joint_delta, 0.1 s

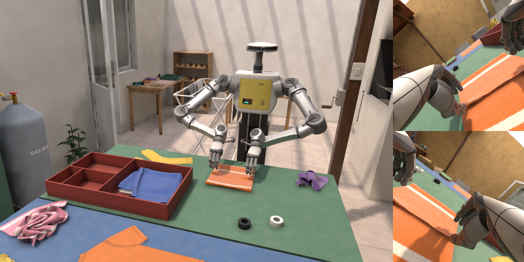R joints 44 46 -77 111 -8 -71 95, 647 -139 857, 36 0 -93, 93 1 36, 29, tips 15 28 134, 25 73 135, 6 73 135, -11 74 131. L joints 63 37 -98 108 -1 -78 112, 647 51 857, 36 0 -93, -93 0 -36, 30, tips 15 -27 134, 25 -73 135, 7 -74 135, -11 -74 131. Torso joints 750. Base. Camera 2060 161 1595, -90 -27 -34, -29 96 2

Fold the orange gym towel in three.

R505512504550553462478499t500500500i500500500m500500500r500500500 L505512511549548477481499t500500500i500500500m500501500r500501500 B500500500
